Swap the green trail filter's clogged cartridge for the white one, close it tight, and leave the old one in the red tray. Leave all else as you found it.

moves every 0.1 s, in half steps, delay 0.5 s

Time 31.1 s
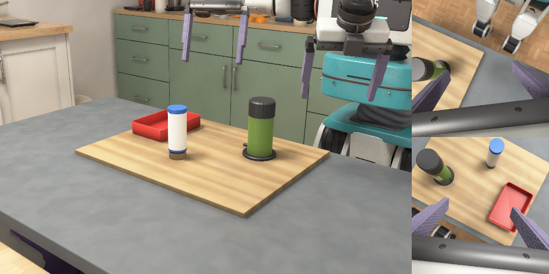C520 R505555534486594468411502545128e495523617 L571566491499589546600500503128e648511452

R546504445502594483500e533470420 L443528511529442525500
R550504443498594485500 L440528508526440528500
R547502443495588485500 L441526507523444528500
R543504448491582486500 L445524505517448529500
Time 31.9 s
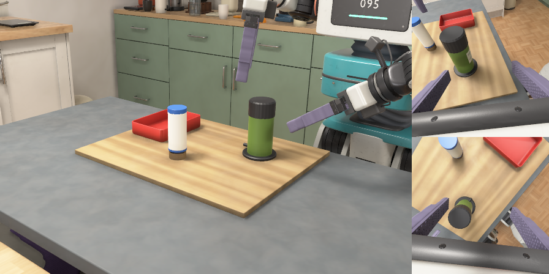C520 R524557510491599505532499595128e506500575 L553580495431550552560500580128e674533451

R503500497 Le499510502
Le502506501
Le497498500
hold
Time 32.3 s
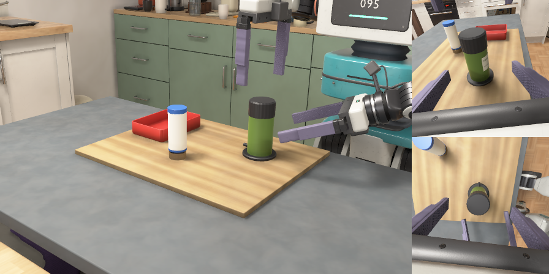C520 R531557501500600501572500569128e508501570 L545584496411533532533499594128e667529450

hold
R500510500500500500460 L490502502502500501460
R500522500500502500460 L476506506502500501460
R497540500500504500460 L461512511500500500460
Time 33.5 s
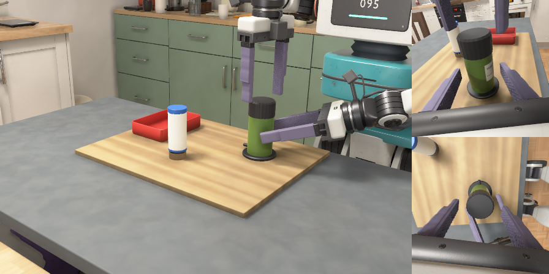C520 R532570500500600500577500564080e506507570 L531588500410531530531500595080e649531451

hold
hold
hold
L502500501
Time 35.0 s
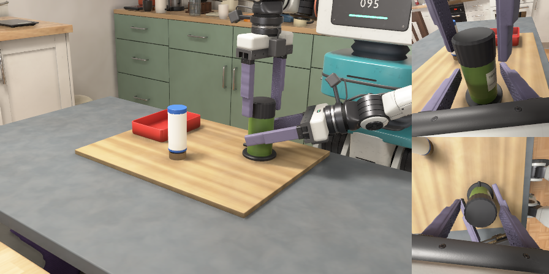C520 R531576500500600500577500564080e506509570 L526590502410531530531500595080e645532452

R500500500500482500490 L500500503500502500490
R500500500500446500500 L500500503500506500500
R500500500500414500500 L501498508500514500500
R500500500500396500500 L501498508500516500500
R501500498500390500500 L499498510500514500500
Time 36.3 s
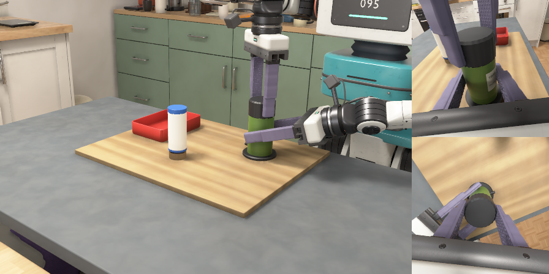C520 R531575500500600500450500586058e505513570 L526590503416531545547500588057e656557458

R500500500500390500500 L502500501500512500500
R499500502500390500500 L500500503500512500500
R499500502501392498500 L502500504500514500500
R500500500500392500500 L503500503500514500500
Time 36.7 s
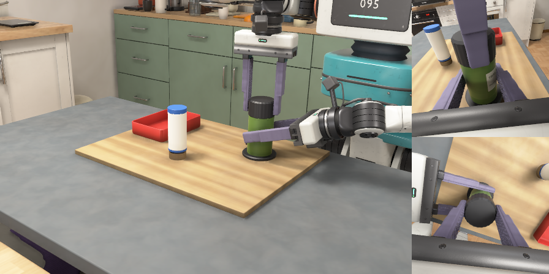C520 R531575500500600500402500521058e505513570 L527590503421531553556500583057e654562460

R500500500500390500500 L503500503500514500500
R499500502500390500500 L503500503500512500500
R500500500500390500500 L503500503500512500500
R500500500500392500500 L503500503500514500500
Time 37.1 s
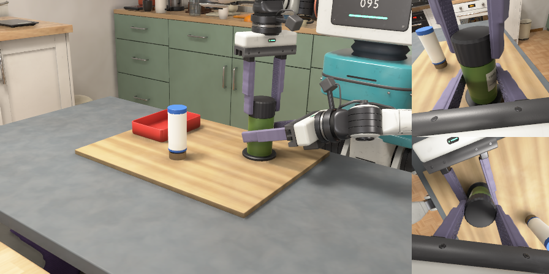C520 R531575500500600500419500441058e505515570 L527590504427531561564500577057e651563462

R500500500502392501500 L503500503500514500500
R498500499500390500500 L503500503500514500500
R497500500500390500500 L503500503500514500500
R497500500502390501500 L502500504499514502500
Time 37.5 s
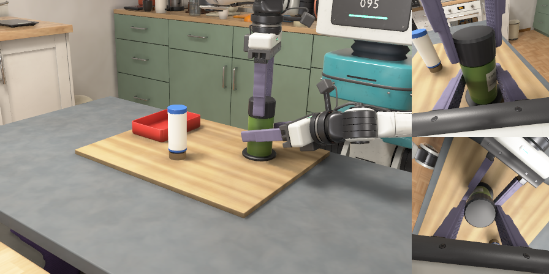C520 R531575500500600500490500401058e505516570 L527590504433531567571500571057e648563463

R499500502502390501500 L502500504500514500500
R499500502500396500500 L503500505500512500500
R499500502500406500500 L502500504499510502500
R500500500500432500500 L503500503500510500500
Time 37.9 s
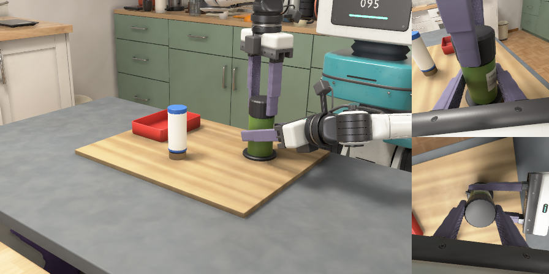C520 R532575500501600500567499425058e505517570 L528590504441531574578500563057e642563463

R500500500500468500500 L503500503
hold
hold
R500500500500500500514
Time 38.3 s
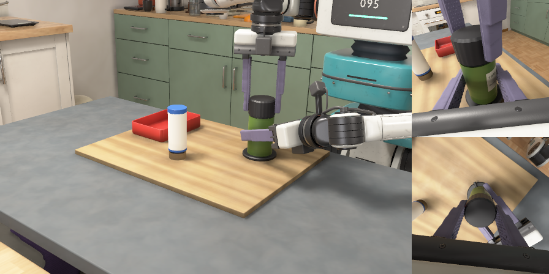C520 R531575500500600500600500494058e505518570 L528590505447531579583500556057e638562465

hold
hold
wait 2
R500500500
R500500500500506500500
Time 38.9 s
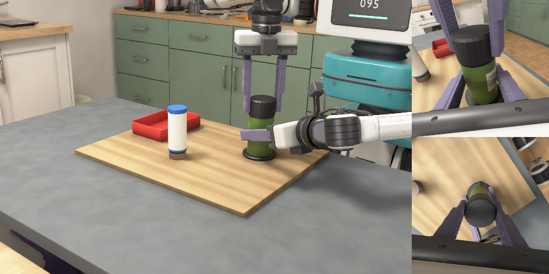C520 R532575500500600500600500508058e505518569 L528590505449531580584500554057e636561465

R500500500500536500500e501490498 L500500500500496500500
R500500500500572500500 L498500499500490500500
R500498500500594500500 L497500497500488500500
R500500500500604500500 L497500497500488500500
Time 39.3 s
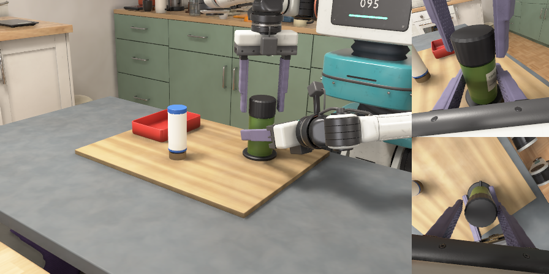C520 R531575500500600500600500508072e505518569 L529590505449531580585500553057e636561465

R500500500500608500500 L497500497500486500500
R500500500500608500500 L497500497500486500500
R500500500500610500500 L497500497500486500500
R500500500500610500500 L497500497500486500500
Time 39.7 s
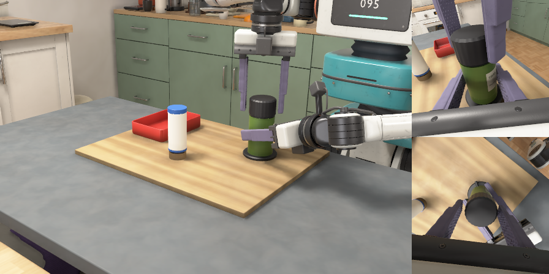C520 R531575500500600500593500462072e505517570 L528590505445531578581500558057e640562464

R500500500500608500500 L498500496500488500500
R500500500500608500500 L498500496500488500500
R500500500500610500500 L498500499500486500500
R500500500500610500500 L498500499500486500500
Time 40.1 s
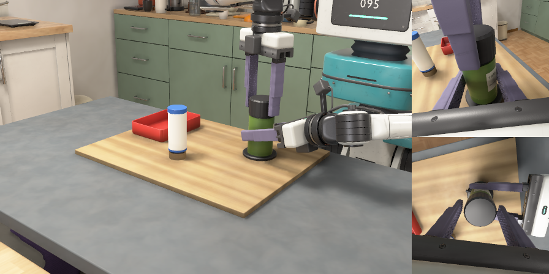C520 R531575500500600500534500406072e505516570 L528590505437531571575500566057e645563463

R500500500500608500500e500488503 L498500499500488500500
R500500500500608500500 L498500499500488500500
R500500500500610500500 L497500497500488500500
R500500500500610500500 L497500497500488500500
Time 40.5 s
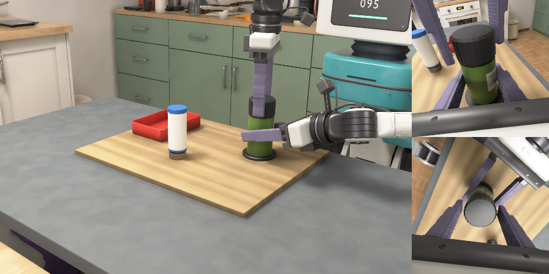C520 R531575500500600500453500412072e505516570 L527590504430531564567500574057e650564462

R500500500500608500500 L497502497500486500500
R500500500500608500500 L498500496500486500500
R500500500500610500500 L500502497500488500500
R500500500500610500500 L498500499500488500500
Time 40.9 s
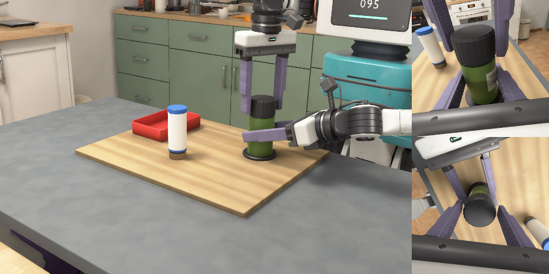C520 R531575500500600500401500486072e505514570 L527590504423531556559500581057e653563461

R500500500500608500500 L498502499498488499500
R500500500500608500500 L498500499498488499500
R499500502500610500500 L494502500500486500500e484434473
R500500500502608501500 L496498505502488501500e465398467
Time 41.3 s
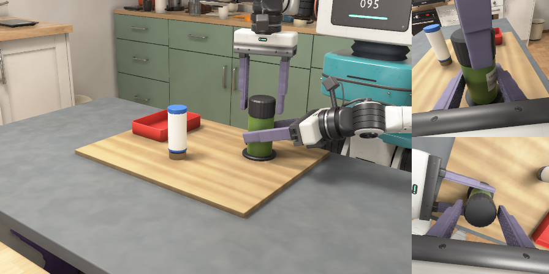C520 R531575500500600500417500555072e505513570 L526590503418531549551500586057e656561460

R500500500500604500500 L497494516502494501500e442376473
R500500500500600500500 L500498503500490500500e428368488
R500500500500596500500 L502500486498486499500e445400499
R501500498500588500500e503486500 L500502482497486497500
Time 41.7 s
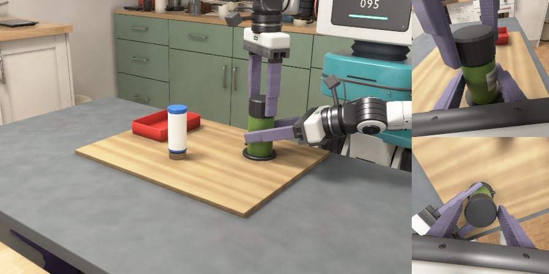C520 R531575500500600500485500599072e505511571 L526590503414531540542500591057e655552456

R500500500500558500500
R500500500500522500500
R500500500 L500500500
hold
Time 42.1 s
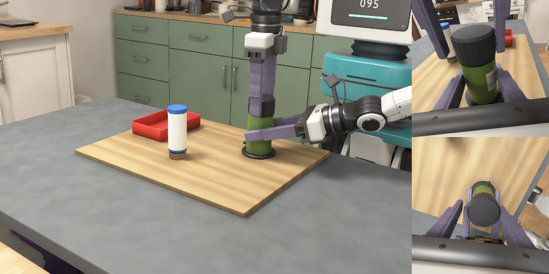C520 R531575500500600500558500581072e506510570 L526590503410530533534500594057e642527452

R500500500500500500460
R500500500500500500460
R500500500500500500460
hold
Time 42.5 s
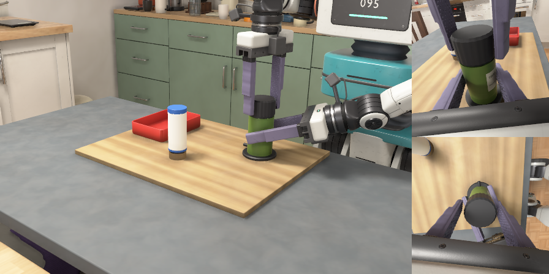C520 R531575500500600500577500563072e506508571 L526590502410531530531500595057e641525453

R500500500500500500490
R500500500500498500490
R500500500500496500490
R500500500500470500500 L500500503500504500500
R500500500500434500500 L500500503500508500500
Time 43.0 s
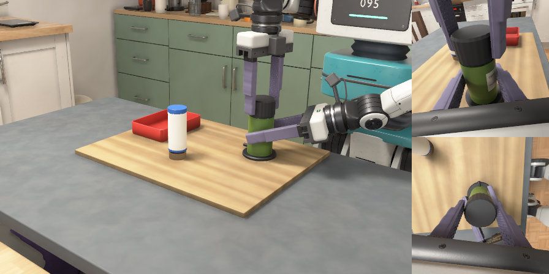C520 R531575500500600500577500563058e506508571 L526590502410531530531500595057e641525453

R500500500500410500500 L501498508502512501500
R500498500500398500500 L502498507500512500500
R501498498498392499500 L502498501499512502500
R500500497498390499500 L500500500499512502500e497496500
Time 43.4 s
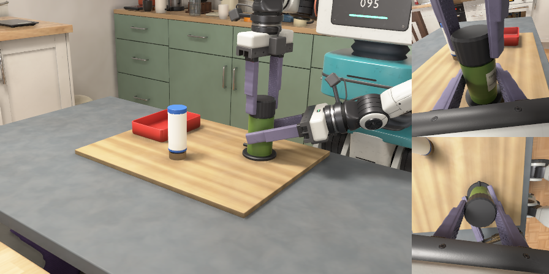C520 R531575500500600500575500567058e506508570 L526590502410531530532500595057e641526453

R498498499500390500500 L500500503499514502500e476472503
R500498500500392500500 L500500503500514500500
R500498500500392500500 L502500504498514499500
R500498500500390500500 L502500501498512499500
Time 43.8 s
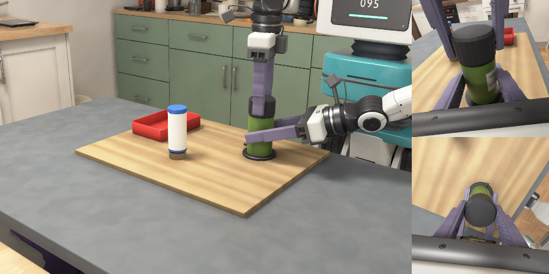C520 R531575500500600500514500599058e505510570 L526590503413531538539499592057e646532452

R500498500500390500500 L500500503500512500500
R500498500500392500500 L500500503500514500500
R500498500500392500500 L503500503498514499500e479484508
R500498500500390500500 L503500503498512499500
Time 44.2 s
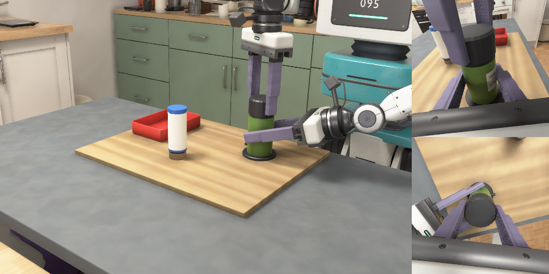C520 R531574500500600500436500577058e505512570 L526590503417530546549500587057e639523453

R500498500500390500500 L502500504500512500500
R500498500500390500500 L502500504500514500500e483498507
R500498500500392500500 L503500503500514500500
R498498499500392500500 L503500503500512500500
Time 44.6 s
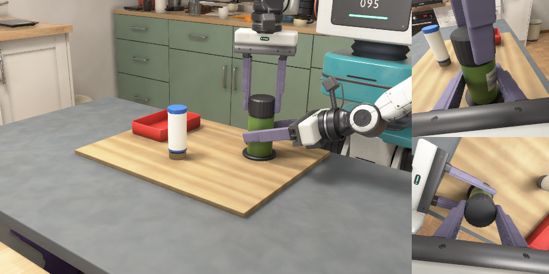C520 R531574500500600500400500504058e505514570 L527590503422530555557500582057e634518455

R497498500500390500500 L500500503499512502500
R499498502502390501500 L502500504499514502500
R500498500502390501500e503494497 L503500503500514500500
R498498499500392500500 L503500503498512499500
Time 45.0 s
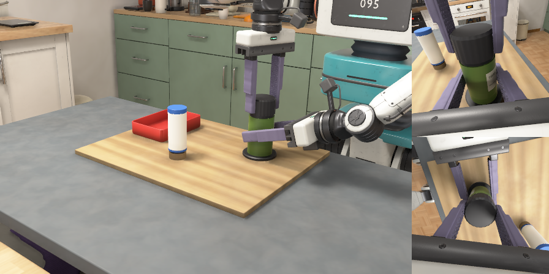C520 R532574500500600500430500428058e505515570 L527590504428531562565500576057e630518457

R497498500500392500500 L502500501497512500500
R499498502499390502500 L502500504499514502500
R500496500500390503500 L503500503499514502500
R500496500502392501500 L503500503500514500500
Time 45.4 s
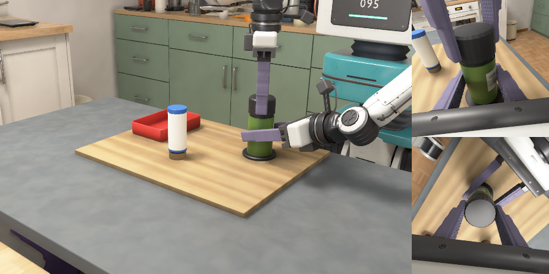C520 R532574500500600500506500400058e505516570 L528590504435530569573500569057e625517459

R498494499500398500500 L503502503500512500500
R498494499500410500500 L503502503498510499500
R500494500499442502500
R500496500499478502500 L502502501499502502500
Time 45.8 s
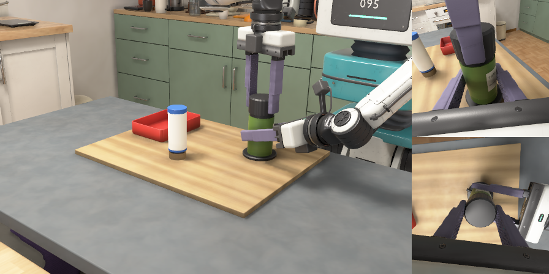C520 R532574500500600500578500438058e505517570 L528590505442531575579500561057e621518461

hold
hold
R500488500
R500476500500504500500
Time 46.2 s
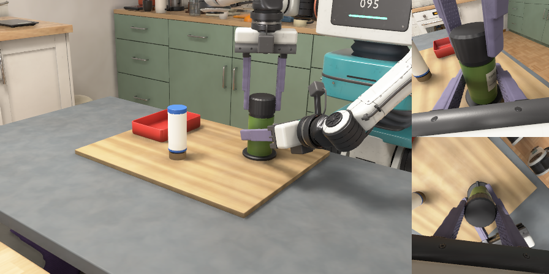C520 R531573500501600500600499504058e505517569 L528589505449531580584499554057e618519463

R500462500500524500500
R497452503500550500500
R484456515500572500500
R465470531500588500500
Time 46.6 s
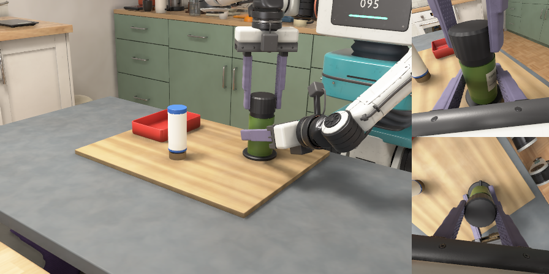C520 R531573500500600500600500508058e505517569 L529590505449531580584500554057e618519463

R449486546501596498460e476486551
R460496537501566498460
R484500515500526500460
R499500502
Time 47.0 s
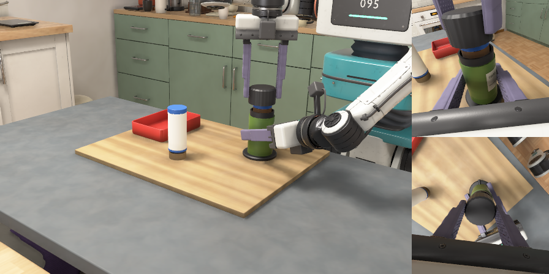C520 R531564500500600500598500482054e505512570 L529590505449531580584500554057e618519463

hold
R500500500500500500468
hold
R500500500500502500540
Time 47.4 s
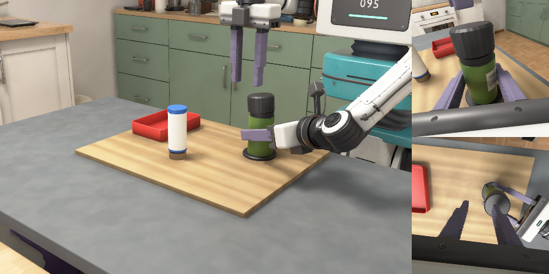C520 R522561508500600500574500432048e501510579 L529590505449531580584500554057e618519463

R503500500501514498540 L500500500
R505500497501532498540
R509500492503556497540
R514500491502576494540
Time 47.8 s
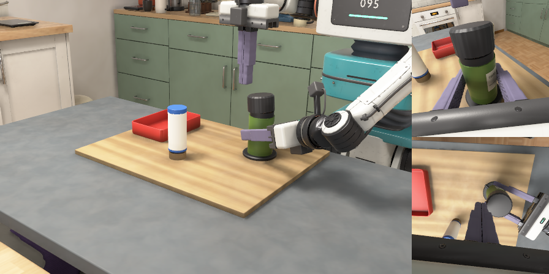C520 R522561508500600500573500432000e502510578 L529590505449531580584500554057e618519463

R514500491502588494540
R514500491502592494528
R516500488500592494500
R516500488498592493500
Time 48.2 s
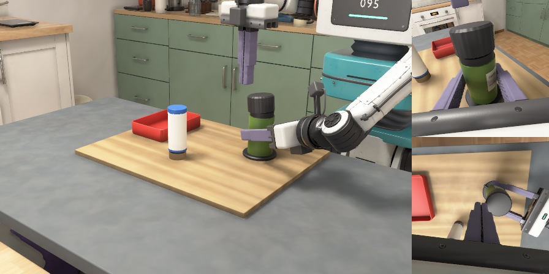C520 R523561508501600501560500420023e502510577 L529590505449531580584500554057e618519463

R515500489498594493500e497490513
R513504488497590495500
R511516488495568496500
R508530491497544497500
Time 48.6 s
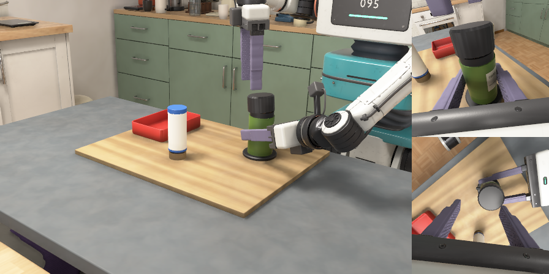C520 R526561505506600500497500400081e503509576 L529590505449531580584500554057e618519463

R507544492498522499500
R505550494
R504540495500502500500
R503526497
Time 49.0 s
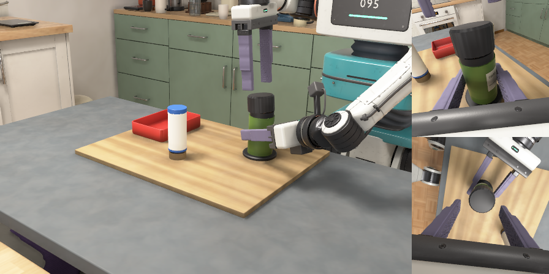C520 R530562502508599493435500424081e502509578 L529590505449531580584500554057e618519463

R501514498
hold
hold
hold
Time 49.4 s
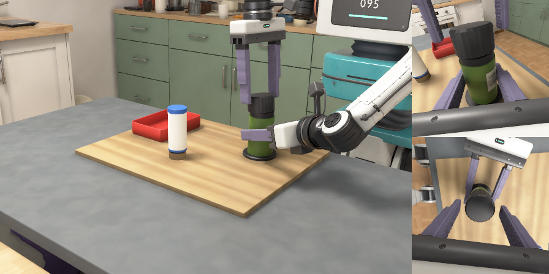C520 R531571501508599491424500435081e501513578 L529590505449531580584500554057e618519463

R500500500500498500460
R500500500500498500460
R500500500500500500460
hold
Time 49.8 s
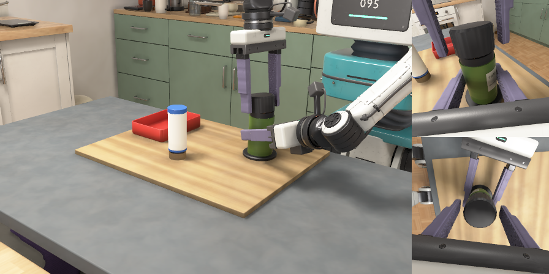C520 R531574501507599491424500435081e501514578 L529590505449531580584500554057e618519463

R500500500500500500460
R500500500500500500490
R500494500500500500490
R500484500500500500490
R500470500500502500500
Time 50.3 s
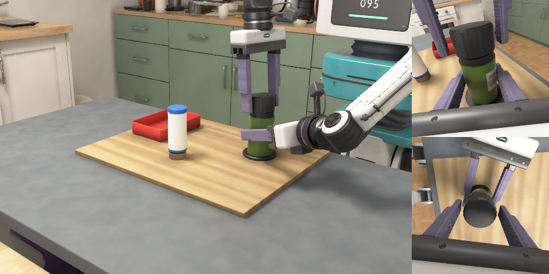C520 R531574501508599491425500434059e501514578 L529590505449531580584500554057e618519463

R500454500502506501500
R487450512503510503500
R465460531503512503500
R443478546503514503500
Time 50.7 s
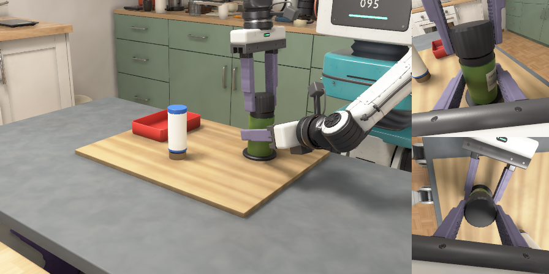C520 R531572501508599491425500434059e501513577 L529590505449531580584500554057e618519463

R433494558504516501500
R432514560506518502500
R436538555506518502500
R452562543505518504500
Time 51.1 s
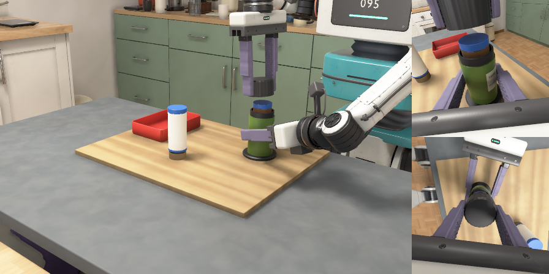C520 R527563504506600492420500440059e501508580 L529590505449531580584500554057e618519463

R473582524506518502500e493524520
R488592511506516502500
R495596503505516504500
R500588500503514503500
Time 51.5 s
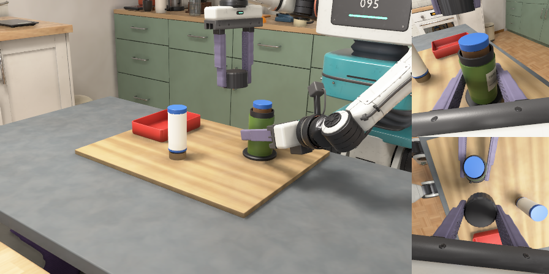C520 R513566516503600495413500451059e497511593 L529590505449531580584500554057e618519463

R501570498502512501500
R500552500502508501500
R502536501502504501500
R500526500
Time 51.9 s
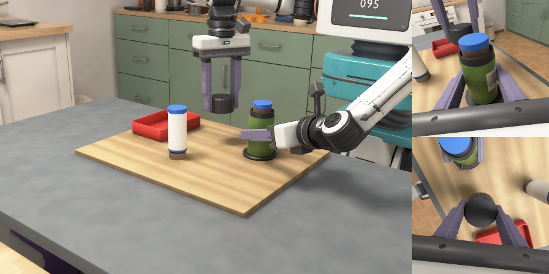C520 R509586520501600499407500463059e496518595 L529590505449531580584500554057e618519463

R500518500
R500510500
hold
hold
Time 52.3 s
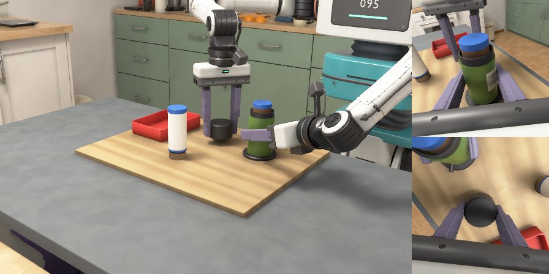C520 R509598520500600500405500469059e496523593 L529590505449531580584500554057e618519463

R500500500498500499516
hold
R500500500500500500500
hold
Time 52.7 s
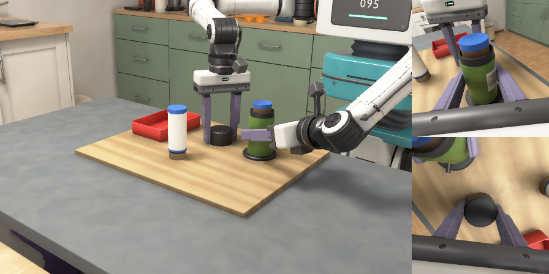C520 R509601520500600500405500469059e496524593 L529590505449531580584500554057e618519463

hold
hold
R500498500
R501490498491500498500
R502478494480500493500
